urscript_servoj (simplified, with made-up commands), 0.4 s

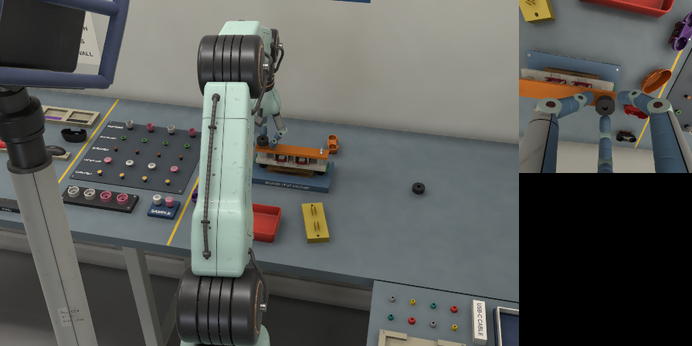R joints 13 31 78 3 61 -65, 543 -131 104, 0 0 -100, 64 76 0, 41, tips 0 -28 146, 25 14 146, -25 13 146. Torso joints 192. Base. Camera -628 -8 1002, 76 -7 -65, -12 -99 -2
servoj([0.2346, 0.5407, 1.3637, 0.0516, 1.0581, -1.1268])
rq_move(182)
set_thumb([0.000, -0.028, 0.146])
set_index([0.025, 0.014, 0.146])
set_middle([-0.025, 0.013, 0.146])
set_torso([0.192])
set_base([0.000, 0.000, 0.0000])

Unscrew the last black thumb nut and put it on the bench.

servoj([0.2339, 0.5399, 1.3652, 0.0497, 1.0558, -0.1744])
rq_move(180)
set_index([0.024, 0.014, 0.146])
set_middle([-0.025, 0.014, 0.146])
